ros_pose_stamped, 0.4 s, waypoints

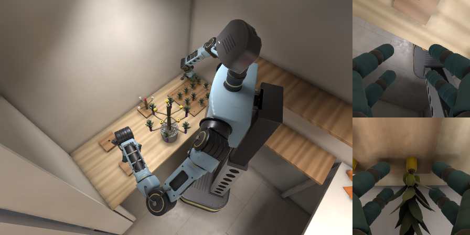R 337 -607 49, -20 -38 -90, 89 -45 0, 46, tips 19 -31 131, 19 31 131, -19 31 131, -19 -31 131. L 431 244 244, 0 0 -100, 0 -100 0, 39, tips 19 28 131, 19 -28 131, -19 -28 131, -19 28 131. Base. Camera 101 551 1201, 17 -53 -83, -95 -31 1
right_pose: {position: {x: 0.3369, y: -0.6067, z: 0.0485}, orientation: {x: 0.831, y: 0.512, z: -0.188, w: 0.113}}
right_gripper: {position: 0.0463}
right_thumb: {thumb_x: 0.0185, thumb_y: -0.0314, thumb_z: 0.1311}
right_index: {index_x: 0.0186, index_y: 0.0311, index_z: 0.1312}
right_middle: {middle_x: -0.0186, middle_y: 0.0306, middle_z: 0.1309}
right_ring: {ring_x: -0.0186, ring_y: -0.0310, ring_z: 0.1307}
left_pose: {position: {x: 0.4305, y: 0.2436, z: 0.2443}, orientation: {x: -1.000, y: 0.000, z: 0.001, w: 0.000}}
left_gripper: {position: 0.0388}
left_thumb: {thumb_x: 0.0186, thumb_y: 0.0275, thumb_z: 0.1312}
left_index: {index_x: 0.0186, index_y: -0.0275, index_z: 0.1309}
left_middle: {middle_x: -0.0186, middle_y: -0.0275, middle_z: 0.1309}
left_ring: {ring_x: -0.0186, ring_y: 0.0277, ring_z: 0.1312}
base: {forward: 0.0000, left: 0.0000, turn_left: 0.000}

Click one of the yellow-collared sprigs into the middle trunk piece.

right_pose: {position: {x: 0.3338, y: -0.6130, z: 0.0399}, orientation: {x: 0.829, y: 0.517, z: -0.183, w: 0.113}}
right_gripper: {position: 0.0308}
right_thumb: {thumb_x: 0.0185, thumb_y: -0.0226, thumb_z: 0.1312}
right_index: {index_x: 0.0186, index_y: 0.0229, index_z: 0.1313}
right_middle: {middle_x: -0.0186, middle_y: 0.0224, middle_z: 0.1310}
right_ring: {ring_x: -0.0186, ring_y: -0.0233, ring_z: 0.1308}
left_pose: {position: {x: 0.4305, y: 0.2436, z: 0.2443}, orientation: {x: -1.000, y: 0.000, z: 0.000, w: 0.000}}
left_gripper: {position: 0.0391}
left_thumb: {thumb_x: 0.0186, thumb_y: 0.0279, thumb_z: 0.1313}
left_index: {index_x: 0.0186, index_y: -0.0277, index_z: 0.1317}
left_middle: {middle_x: -0.0186, middle_y: -0.0277, middle_z: 0.1317}
left_ring: {ring_x: -0.0186, ring_y: 0.0276, ring_z: 0.1315}
base: {forward: 0.0001, left: 0.0003, turn_left: 0.000}
